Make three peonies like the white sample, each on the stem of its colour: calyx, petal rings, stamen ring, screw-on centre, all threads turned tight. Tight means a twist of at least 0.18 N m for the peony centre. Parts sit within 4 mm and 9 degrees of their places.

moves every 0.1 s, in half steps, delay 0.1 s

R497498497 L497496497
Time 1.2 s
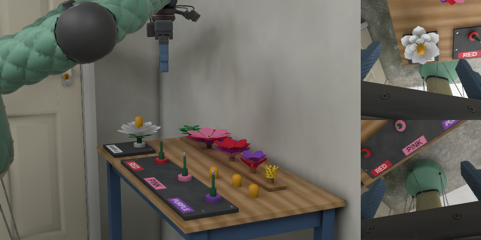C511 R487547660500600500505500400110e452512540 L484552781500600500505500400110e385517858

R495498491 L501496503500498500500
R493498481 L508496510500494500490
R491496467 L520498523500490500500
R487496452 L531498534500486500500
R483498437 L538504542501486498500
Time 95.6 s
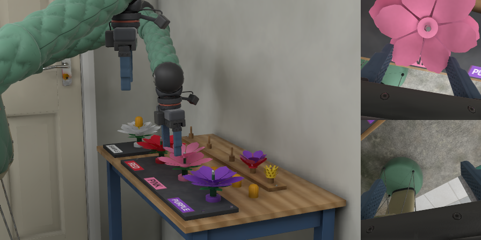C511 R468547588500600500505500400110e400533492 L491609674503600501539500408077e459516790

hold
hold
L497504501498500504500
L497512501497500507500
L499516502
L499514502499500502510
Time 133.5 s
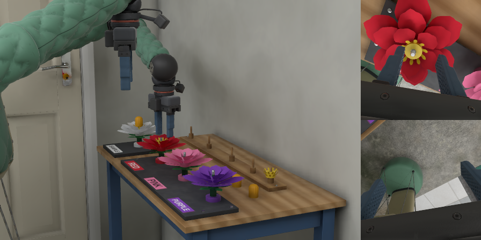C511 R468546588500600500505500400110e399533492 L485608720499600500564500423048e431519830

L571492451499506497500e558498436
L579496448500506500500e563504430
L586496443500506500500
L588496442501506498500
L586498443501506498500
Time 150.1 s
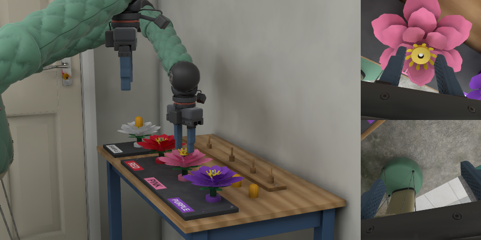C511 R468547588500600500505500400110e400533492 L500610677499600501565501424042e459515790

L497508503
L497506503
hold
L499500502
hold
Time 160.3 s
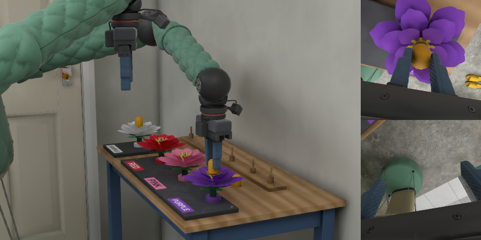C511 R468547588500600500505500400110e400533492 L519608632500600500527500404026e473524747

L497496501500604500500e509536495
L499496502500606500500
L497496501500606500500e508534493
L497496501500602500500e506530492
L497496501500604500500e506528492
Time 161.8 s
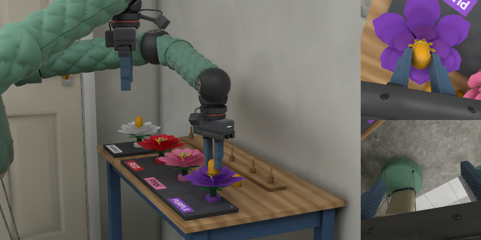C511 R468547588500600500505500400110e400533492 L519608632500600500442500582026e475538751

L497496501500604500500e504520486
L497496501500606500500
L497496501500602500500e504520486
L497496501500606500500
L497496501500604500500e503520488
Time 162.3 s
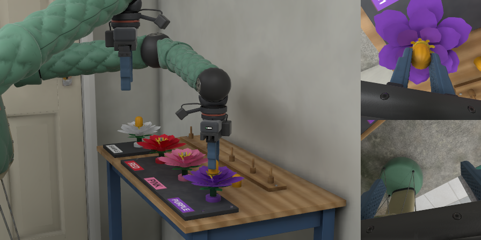C511 R468547588500600500505500400110e400533492 L519608632500600500535500594026e475541751

L497496501500596500500
L497496501500562500500
L497496501500524500500
hold
hold
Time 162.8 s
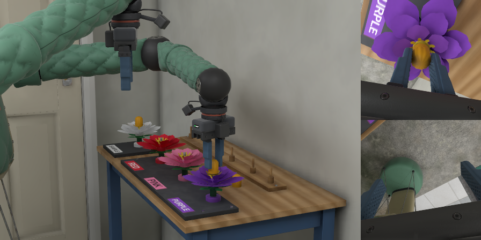C511 R468547588500600500505500400110e400533492 L519608632500600500579500561026e475544751

L497496501500454500510e501502487
L497496503500408500507e501496489
L497496503500390500500
L497496501500390500500e501498487
L499498502500386500500
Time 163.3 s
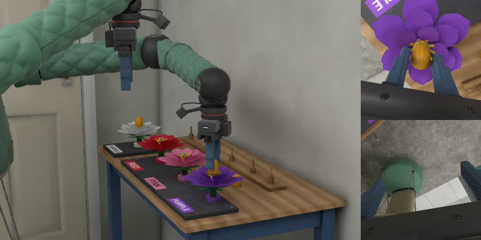C511 R468547588500600500505500400110e400533492 L519608632500600500527500596033e475542751

L499498502500388500500e501492483
L498498504500390500500
L499494502500390500500e500492485
L497496503500388500500
L497496501500388500500e500492485
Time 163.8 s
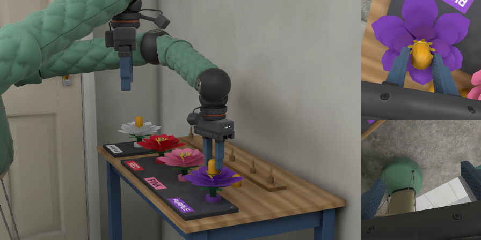C511 R468547588500600500505500400110e400533492 L519608632500600500431500573033e475539751

L497496501500390500500
L497496501500390500500e500492485
L497498503500388500500
L499496502500390500500e500494485
L499496502500390500500
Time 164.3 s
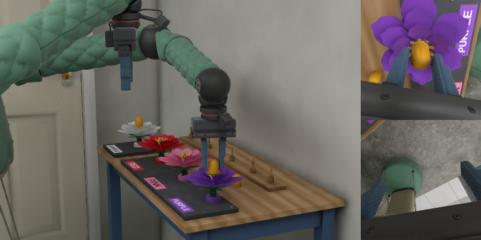C511 R468547588500600500505500400110e400533492 L519608632500600500402500478033e474534750

L499496502500388500500e499488482
L497496503500386500500
L497496501500390500500e499488484
L497496501498390499500
L499496502498388499500e499488482
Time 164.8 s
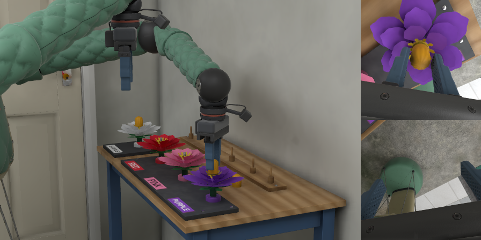C511 R468547588500600500505500400110e400533492 L519608632500600500468500405033e474529749

L498498504500386500500
L499496502500402500484e500492480
L497496501500480500500
L497496503500562500500e506522492
L497498503500604500500
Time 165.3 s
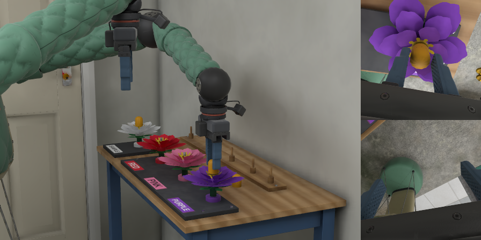C511 R468547588500600500505500400110e400533492 L519608632500600500525500403027e473524747

L499498502500614500500e508538497
L499498502500614500500e508538497
L499498502500612500500e507534494
L499498502500614500500e507530490
L497498501500612500500
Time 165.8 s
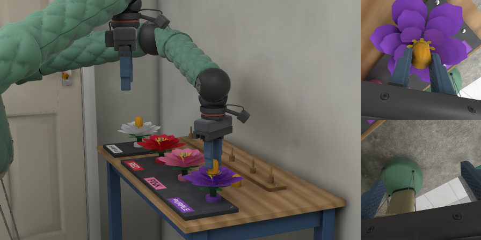C511 R468547588500600500505500400110e400533492 L519608633500600500430500429026e474531749

L497498501500614500500e507532490
L497498501500614500500
L497498501500614500500e506526487
L497498501500612500500
L497498501500612500500e505526489
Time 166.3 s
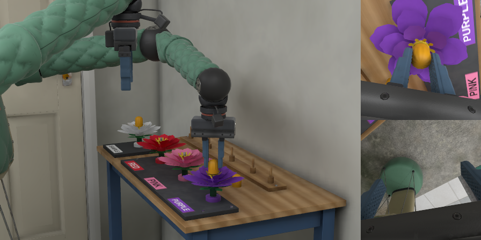C511 R468547588500600500505500400110e400533492 L519608633500600500403500524026e475536750

L497498501500614500500
L497498501500612500500e504526491
L497498501500612500500e504520486
L497498501500612500500
L497498501500612500500e503526493
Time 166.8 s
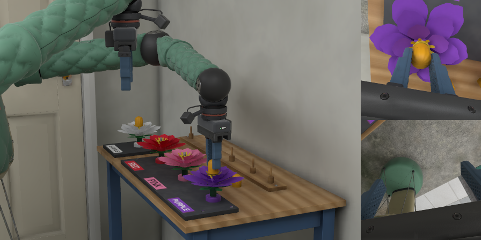C511 R468547588500600500505500400110e400533492 L519608632500600500473500596026e475539751

L497498501500614500500
L497498501500612500500e503520488
L497498501500610500500
L497498503500604500500e502518490
L497498503500566500500
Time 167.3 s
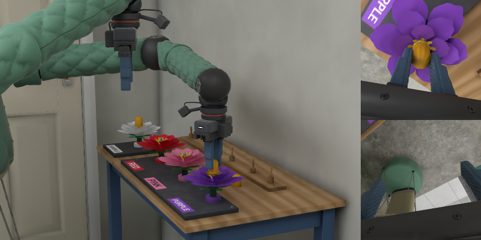C511 R468547588500600500505500400110e400533492 L519608632500600500575500566026e475544751

L497498503500524500500
hold
hold
L497496501500500500500
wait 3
L497498503500454500510
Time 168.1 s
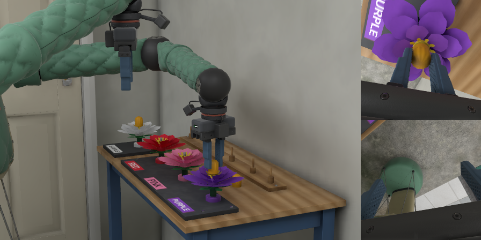C511 R468547588500600500505500400110e400533492 L519608632500600500582500557026e475544751

L497498503500410500507e502502486
L497498503500390500500
L497498503500390500500e501500487
L499498502500386500500e501496483
L499496502500386500500
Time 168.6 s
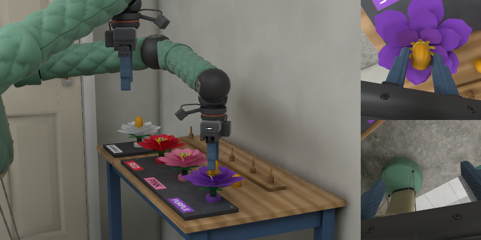C511 R468547588500600500505500400110e400533492 L519608632500600500514500599033e475543751

L499496502500386500500e501498487
L499494502500388500500e501494489
L497496501500388500500e500490485
L497498503500388500500
L497496501500386500500e500494485
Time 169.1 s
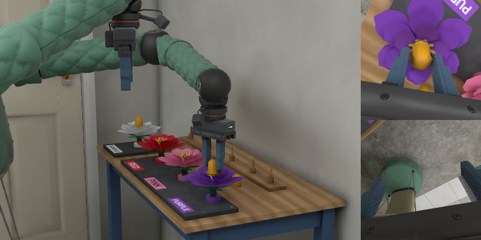C511 R468547588500600500505500400110e400533492 L519608632500600500415500553033e475538751

L497496501500386500500
L497496501500390500500e500492485
L498496504500386500500
L499496502500386500500e500492485
L497498501500386500500
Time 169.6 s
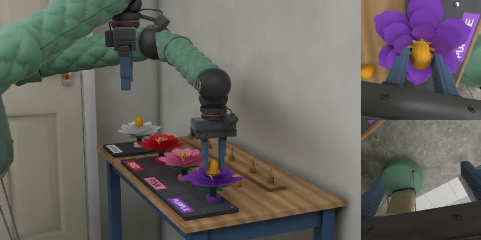C511 R468547588500600500505500400110e400533492 L519608632500600500412500453033e474534750

L497496501500388500500e500494485
L497496503500390500500e500492487
L499496502500390500500e499486484
L499498502500386500500
L499496502498386499500e499486484
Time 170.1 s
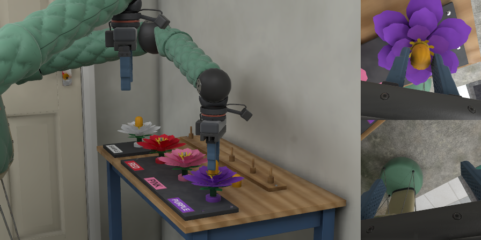C511 R468547588500600500505500400110e400533492 L519609632500600500486500401033e474529749

L497496503501398498484
L497496503500472500500
L497496501500556500500e506526492
L499498502498602499500
L499498502498614499500e509538495
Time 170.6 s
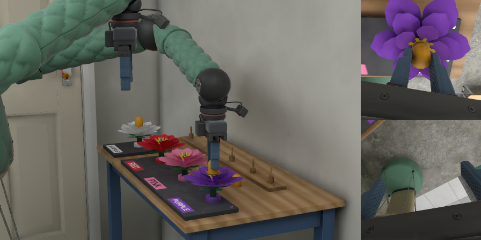C511 R468547588500600500505500400110e400533492 L519608632500600500498500400026e473528749

L499498502500616500500
L499498502500614500500e507530490
L500498500500612500500
L500498500500614500500e506532492
L500498500500614500500e505530494
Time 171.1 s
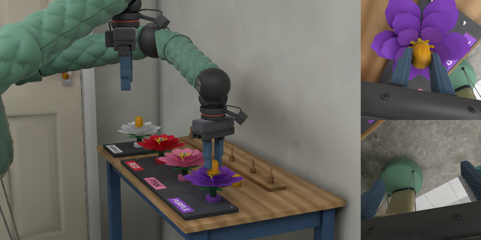C511 R468547588500600500505500400110e400533492 L519608633500600500418500442026e474533750

L500498500500616500500e505526489
L498498499500614500500
L498498499500616500500e504528491
L498498499500614500500
L497498501500614500500e504526491
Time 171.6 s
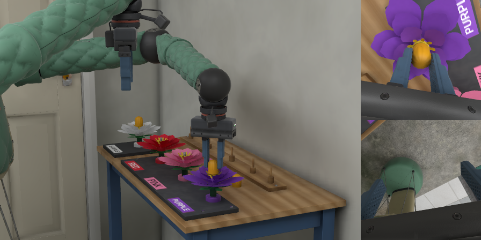C511 R468547588500600500505500400110e400533492 L519608633500600500409500542026e475538751

L497498501499616502500e503524493
L497498501500614500500
L497498501500612500500e504520486
L497498501500612500500
L497498501500614500500e504522486
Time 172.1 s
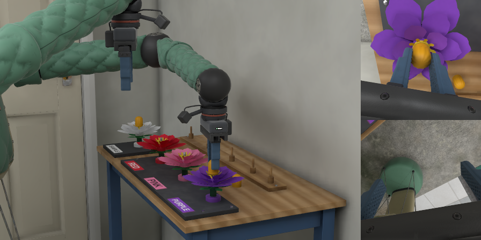C511 R468547588500600500505500400110e400533492 L519608632500600500501500600026e475542751

L497498501500614500500
L497498501500614500500e502518490
L497498503500608500500
L497498503500572500500
hold
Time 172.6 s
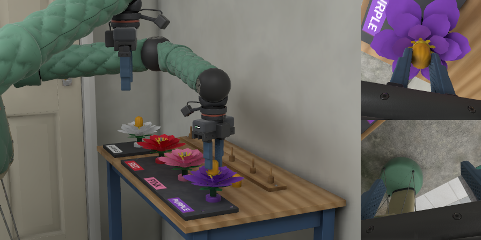C511 R468547588500600500505500400110e400533492 L519608632500600500581500559026e476545752

hold
L497498503500500500500
hold
L497496501
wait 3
L498498504500454500510
L498498504500408500507e502502486
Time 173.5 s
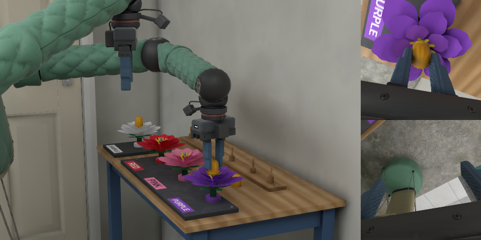C511 R468547588500600500505500400110e400533492 L519608632500600500580500560026e476545752

L497498501500388500500
L497496501500388500500e501498487
L497498501500386500500
L499496502500386500500e501492483
L497498503500388500500
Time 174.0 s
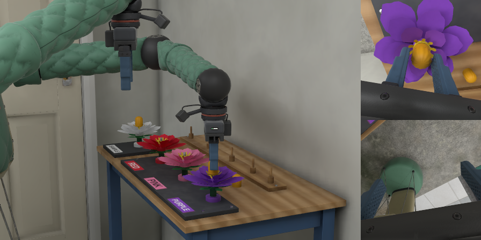C511 R468547588500600500505500400110e400533492 L519609632500600500479500598033e475542751

L497494503500388500500e501498489
L499496502500386500500
L499496502500388500500e501494483
L497498501500388500500
L497496501500388500500e500492485
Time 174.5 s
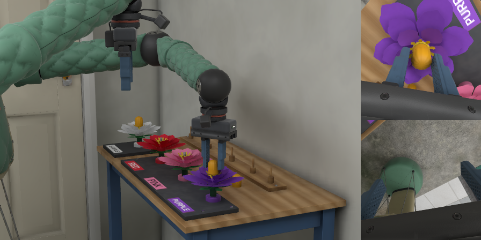C511 R468547588500600500505500400110e400533492 L519609632500600500409500541033e475540751

L497498501500388500500
L499494502498390499500e501496487
L497496503498388499500
L497496503500388500500e500490485
L497498501500390500500
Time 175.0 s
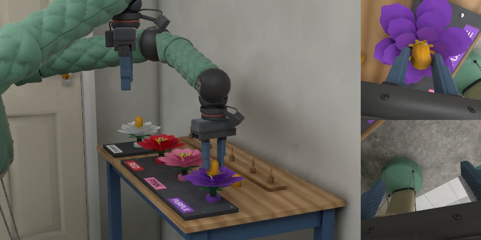C511 R468547588500600500505500400110e400533492 L519609632500600500424500435033e475535750

L499496502500386500500e500488480
L498498504500386500500
L499494502500386500500e499488484
L497496501498386499500
L497496501498402499484e500492485
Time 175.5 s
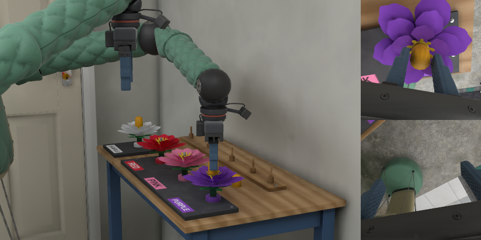C511 R468547588500600500505500400110e400533492 L519609632500600500508500400033e474530749

L497496503500480500500
L498496504500562500500e505520489
L499496502500604500500
L499496502500614500500e507536494
L499496502500614500500
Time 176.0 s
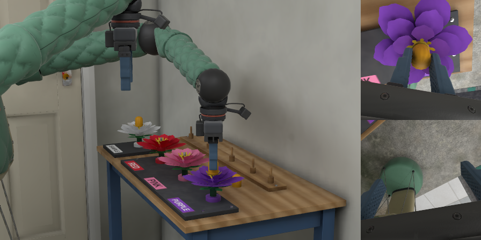C511 R468547588500600500505500400110e400533492 L519609632500600500484500401026e474530749

L499496502500612500500e507530490
L499496502500614500500
L499496502500616500500e505526489
L499496502500614500500
L497496501500614500500e504526491
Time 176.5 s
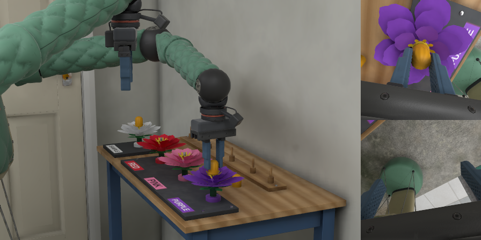C511 R468547588500600500505500400110e400533492 L519609632500600500407500464026e475536751

L499496502500614500500
L499496502500612500500e505520485
L499496502500614500500
L499496502500612500500e505520485
L499496502500614500500
